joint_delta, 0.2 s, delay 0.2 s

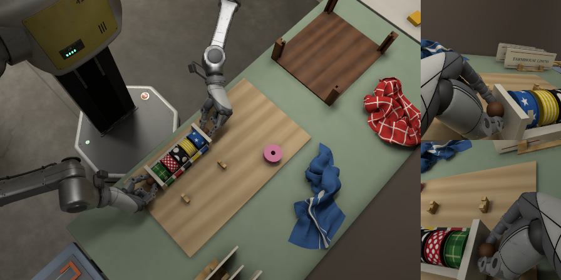R joints 19 58 -45 131 47 -46 89, 495 -125 56, -21 77 -60, 95 1 -33, 9, tips 16 32 134, 16 68 135, 7 47 70, -11 45 62. L joints 13 60 -58 120 -39 -19 137, 490 121 57, 19 -76 -62, -96 -1 -29, 9, tips 16 -33 134, 17 -68 135, 7 -47 69, -11 -45 61. Torso joints 760. Base. Camera 798 -164 1093, -25 24 -94, 69 72 0

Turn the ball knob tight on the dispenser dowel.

R603516475447738425502491t502522492i503479493m500501498r500501499 L283245808413243758421491t502478493i503522492m500499499r500500499 B500500500
